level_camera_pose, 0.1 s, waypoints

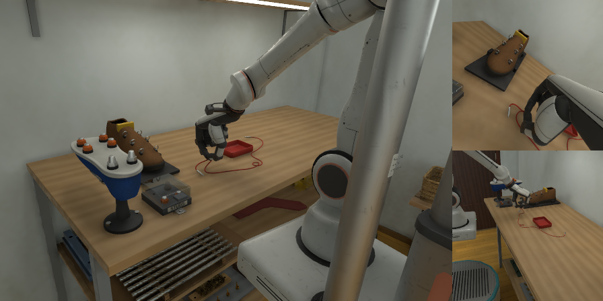R -35 399 909, 1 100 0, -62 0 78, 0, tips 24 57 155, 27 74 157, 9 64 91, -14 60 82, -31 58 74. Base. Camera 445, 2 37 93, 100 -4 0
R491600477501600500438500578000t500500500i500500500m500500500r500500500l500500500 B500500500

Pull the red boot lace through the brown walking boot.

R498606483500600501437500578000t501504498i500497500m500499501l501500500 B500501500
